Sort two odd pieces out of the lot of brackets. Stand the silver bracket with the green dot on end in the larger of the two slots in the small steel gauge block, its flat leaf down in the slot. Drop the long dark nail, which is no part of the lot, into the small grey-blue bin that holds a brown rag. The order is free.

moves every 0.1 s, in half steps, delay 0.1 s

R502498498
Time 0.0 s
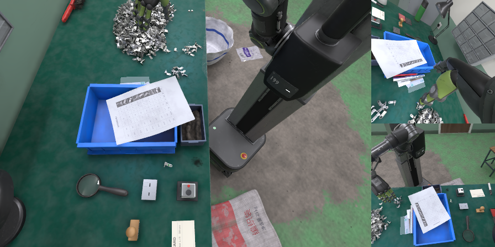C566 R483609392500600500428500431083t516498613i525600610m507602614r489602610l471598591e548555355

Rt506503501i500503499m500501500
Rt532522500i501508497m500508498r500503499
Rt551547488i502521488m499521491r498513494l497504498
Rt547568470i503527481m499527486r496521487l494508495
Rt516576457i503524481m498526484r494526481l490513489
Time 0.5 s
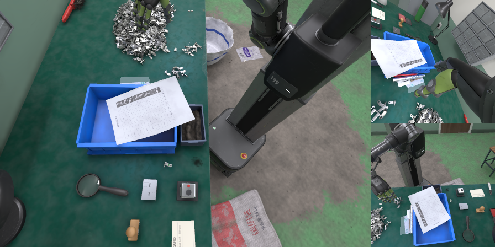C566 R483609392500600500428500431078t544514614i526607607m506610612r488605609l470598591e548555355

Rt492558464i502515486r495519484l490513487
Ri501503497m499509493r496513488l494507493
Rt487512495i501500500
Rt493499505i501492508m500478513r500495504l499500499
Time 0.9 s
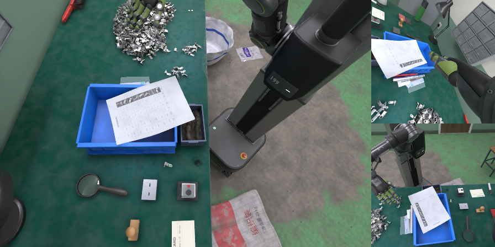C566 R483609392500600500428500431028t563589571i528631588m505636597r482629591l460611580e548555355

Rt491491512i501484513m500432511r503454519l502479513
Rt484485515i501478515m501413479r505420500l509445508
Rt477484512i501485510m501432456r506422463l514433482
R502498500t480489506i501491505m501470457l510451464
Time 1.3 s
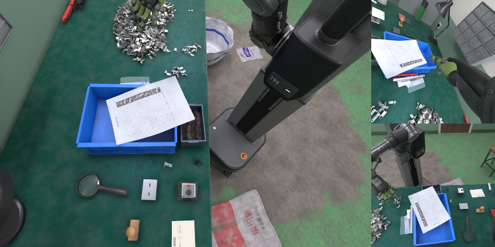C566 R483609392500600500428500431000t554582582i530616601m505576608r482591607l463591593e548555355

Rt490491502i500494503l507481464
Rt497492499i500497501
Rt498492499i500497501m500500495r499500495
R502512498500508498500m500501496r499501496
